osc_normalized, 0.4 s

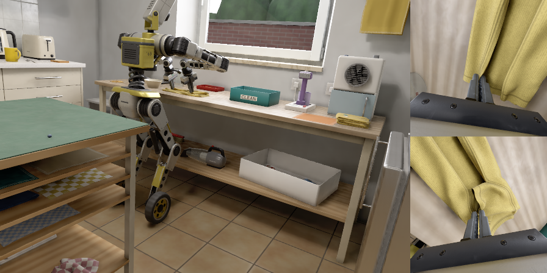R 394 -79 816, 38 -6 -93, 86 -35 37, 5. L 465 149 803, 37 1 -93, -93 -1 -37, 4. Base. Camera -1413 -1326 1121, 82 50 -28, 54 -84 8

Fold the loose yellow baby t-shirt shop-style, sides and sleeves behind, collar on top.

[-0.021, 0.007, 0.011, 0.008, 0.070, 0.002, 0.67, -0.018, -0.003, 0.012, 0.000, 0.065, -0.002, 0.68, 0.000, 0.000, 0.000]
